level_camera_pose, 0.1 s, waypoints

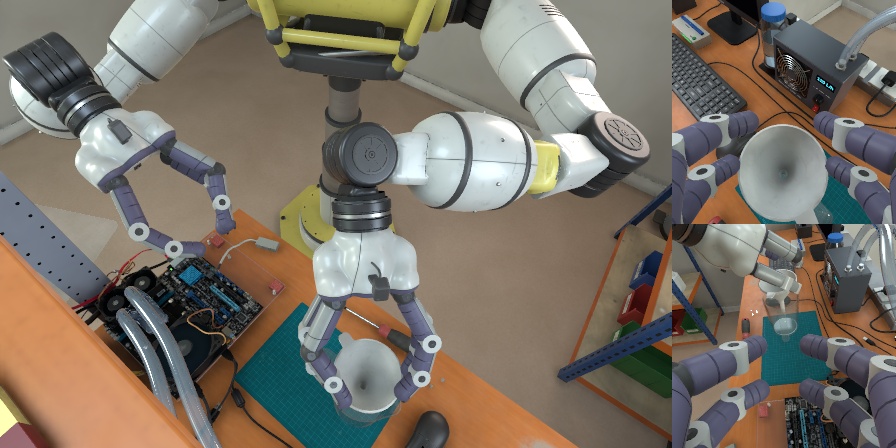R -203 541 356, 66 57 -50, -65 10 -75, 36, tips 29 -31 234, 29 31 234, -29 30 234, -29 -31 235. L 69 608 139, 8 70 -71, -99 0 -12, 61, tips 29 46 233, 29 -41 232, -29 -67 234, -29 65 234. Camera 842, 2 82 58, 100 -3 0
R449635339566557450435510425036t500500500i500500500m500500500r500500500 L517652285508570429401500488061t500500500i500500500m500500500r500500500

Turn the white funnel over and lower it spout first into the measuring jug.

R449636338565558450437505423037 L517654285508570430401500489061m500517498r500483498
